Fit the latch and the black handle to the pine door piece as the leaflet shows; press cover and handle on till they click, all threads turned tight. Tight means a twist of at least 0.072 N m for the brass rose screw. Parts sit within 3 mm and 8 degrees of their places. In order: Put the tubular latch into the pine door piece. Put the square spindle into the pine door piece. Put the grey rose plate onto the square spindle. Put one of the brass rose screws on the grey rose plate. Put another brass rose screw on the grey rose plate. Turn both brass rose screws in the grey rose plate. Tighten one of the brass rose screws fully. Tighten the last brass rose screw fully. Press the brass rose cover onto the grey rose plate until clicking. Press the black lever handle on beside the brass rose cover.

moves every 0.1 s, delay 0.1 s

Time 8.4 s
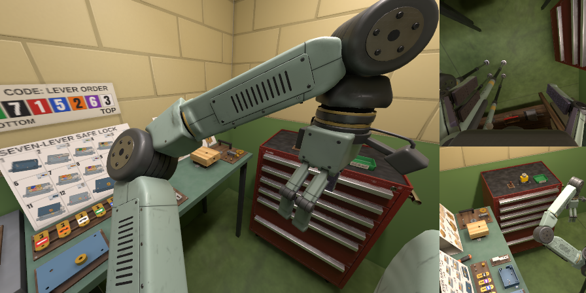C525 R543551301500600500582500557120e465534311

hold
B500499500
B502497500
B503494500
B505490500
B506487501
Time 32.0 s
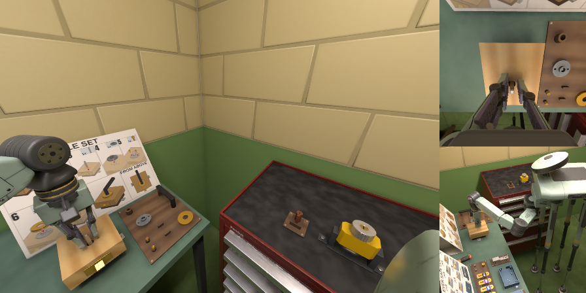C525 R412593313500600500564500577020e408554226

hold
hold
hold
hold
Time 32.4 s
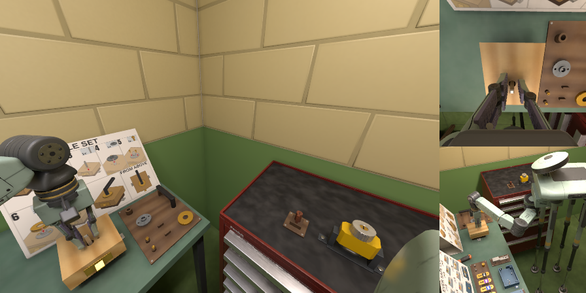C525 R412593313500600500564500577020e408555226

hold
hold
hold
hold
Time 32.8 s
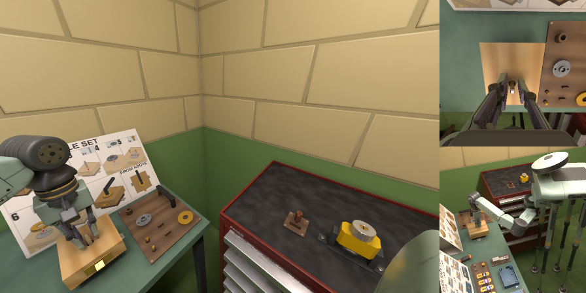C525 R412593313500600500564500577020e408555226

hold
hold
hold
hold
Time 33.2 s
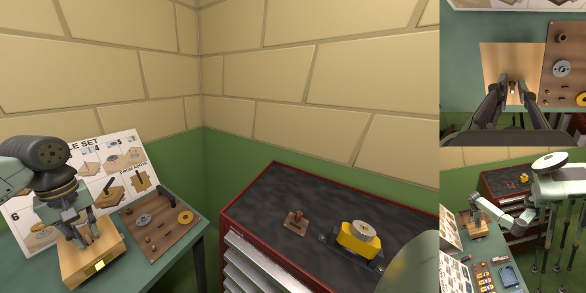C525 R412593313500600500564500577020e408555226

R500490500
R500481500
R503480504
R507485510500500500510
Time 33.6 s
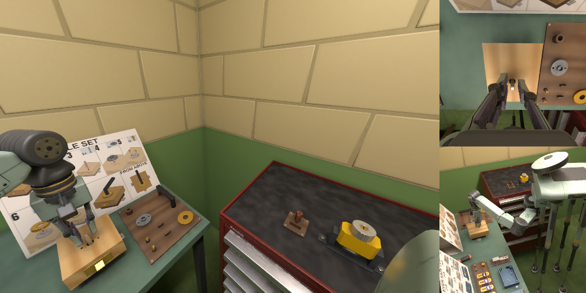C525 R412588313500600500564500577020e408552227

R514492520
R521499530
R527502537500501500500e502490536
R530504541
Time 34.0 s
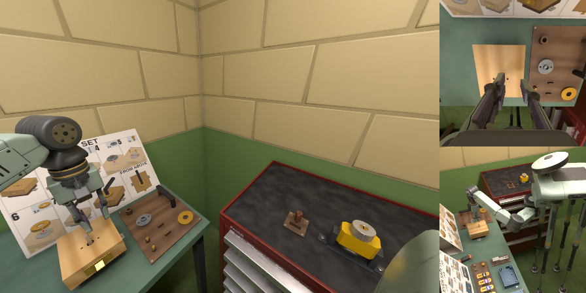C525 R419585324500600500564500577030e409548239

R528509539
R522516532
R515526522
R510534513
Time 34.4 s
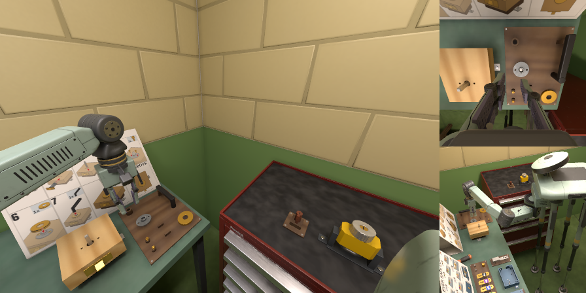C525 R430590339500600500565500576030e409549254

R506531507
R503521503
R501510501
hold
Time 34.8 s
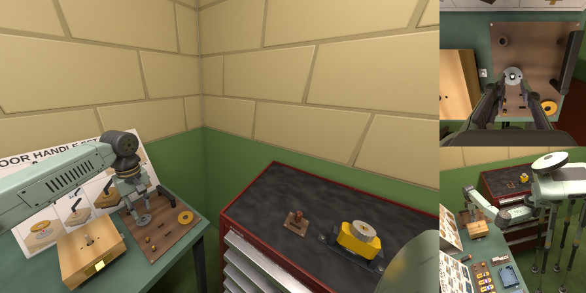C525 R432602342500600500565500576030e408553255

hold
hold
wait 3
R500508499
R500516499
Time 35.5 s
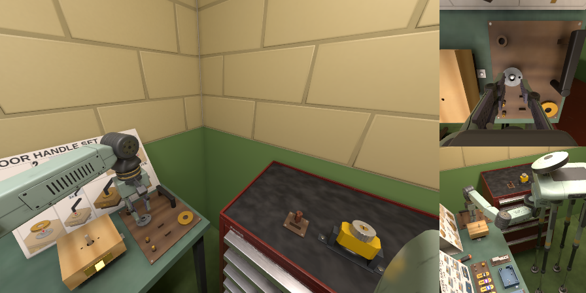C525 R432602342500600500565500576030e408553255

R499518500
R500515500499501500500
R500509500
R500503500500500500500
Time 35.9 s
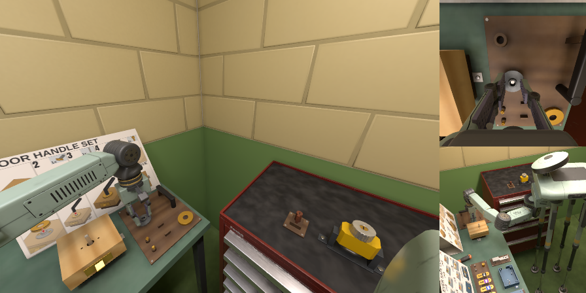C525 R432609342500600500565500576030e407556255

hold
hold
R500500500500500500470
hold
hold
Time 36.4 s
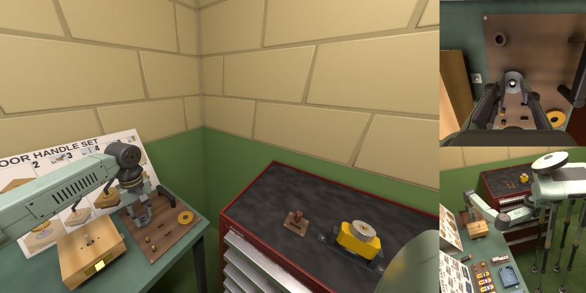C525 R432610342500600500565500576027e407556255

hold
hold
hold
hold
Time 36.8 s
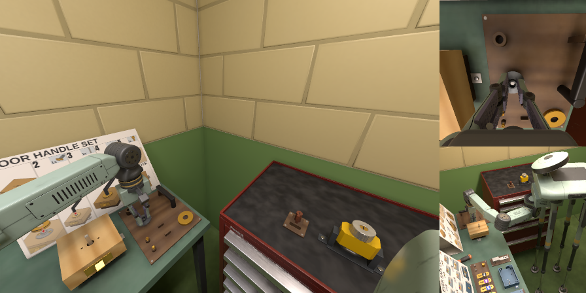C525 R432610342500600500565500576017e407556255

hold
hold
hold
R500492500
R499482499
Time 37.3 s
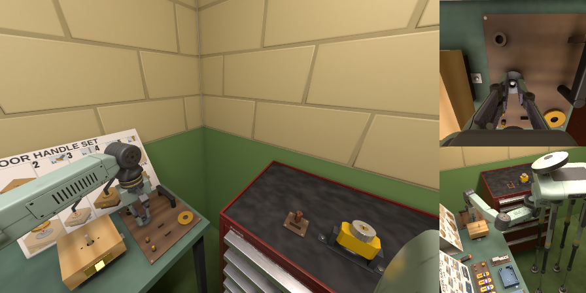C525 R432609342500600500565500576016e407556255

R499471499
R498464498
R497460496e508479496
R495461493
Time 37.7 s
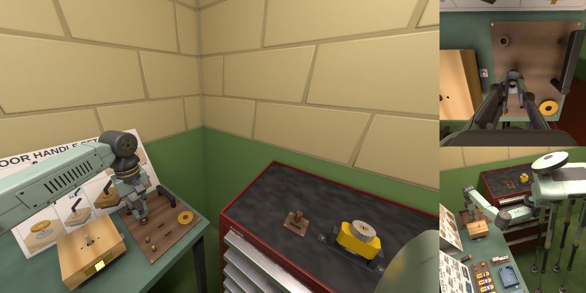C525 R431596341500600500565500576016e409549254

R490469485
R485477477
R480487469
R477495464
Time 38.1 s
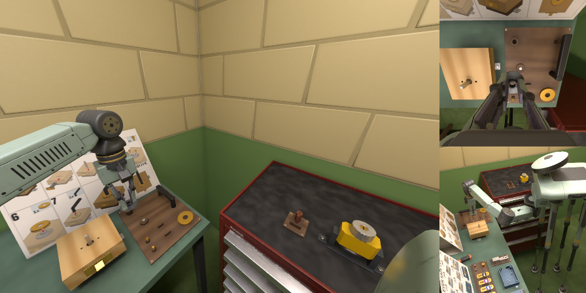C525 R427584335500600500565500576016e410546249

R475499462
R476500463
R481501470
R486503478
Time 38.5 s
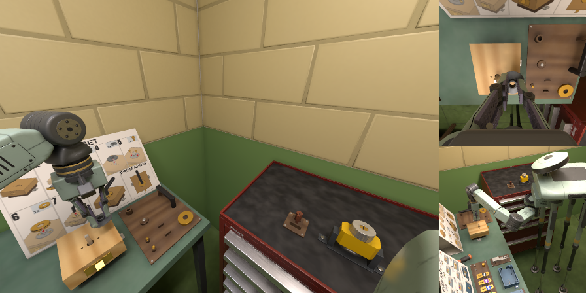C525 R416583317500600500565500576016e409550230

R492507487
R496509494500499500500
R498506498
hold
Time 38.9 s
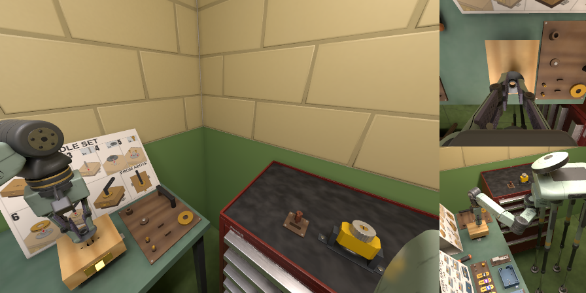C525 R413586312500600500565500576016e409552226

hold
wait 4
R501504501
R501509502500500501500
R501512501e500501499
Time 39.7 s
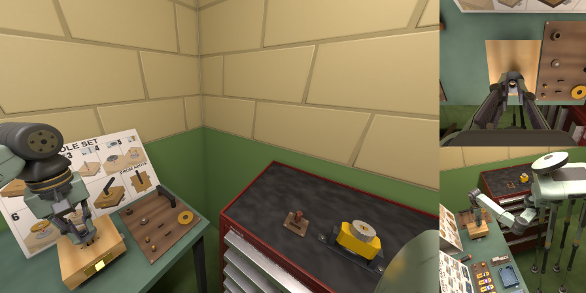C525 R413587312500600500565500576016e408553226

R500514500
R500514500
R500514500
R500508500
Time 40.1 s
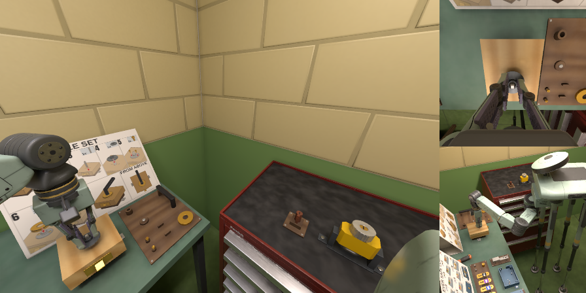C525 R413593312499600500565500576016e408555225

hold
hold
R500500500500500500510
R500500500500500500507
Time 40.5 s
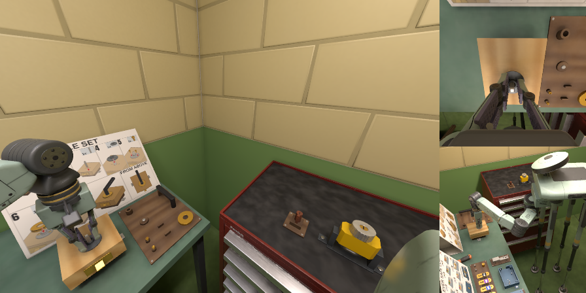C525 R413595312500600500565500576016e408555225

hold
hold
hold
hold
R500490500
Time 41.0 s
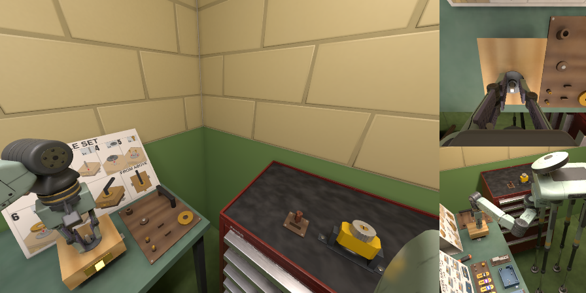C525 R413595312499600500565500576024e408555225

R501481500500500500494
R503478501
R507482501
R516489502
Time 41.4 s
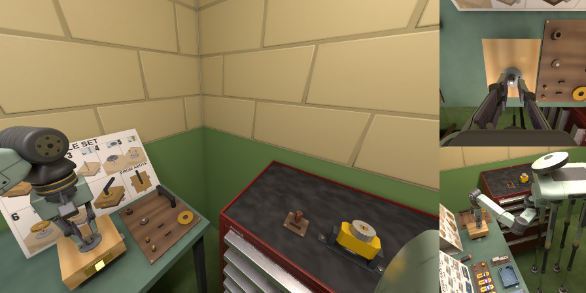C525 R414586313499600500565500576017e409551226

R526496503
R539499504
R548501505e504487510
R551505504e504487512
